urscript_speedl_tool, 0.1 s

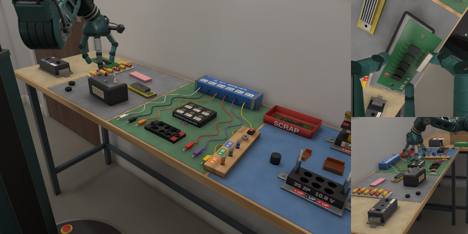R -263 324 971, 0 100 -1, -71 0 -70, 73, tips 0 -47 152, 38 22 153, -38 22 152. Base. Camera 1272, 1 49 87, 100 -2 0

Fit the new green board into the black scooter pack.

speedl(in_tool([0.000, 0.000, 0.000, 0.00, 0.00, 0.00]), a=5)
rq_move(156)
set_thumb([0.000, 0.000, 0.000])
set_index([0.000, 0.000, 0.000])
set_middle([0.000, 0.000, 0.000])
set_base([0.000, 0.000, 0.00])
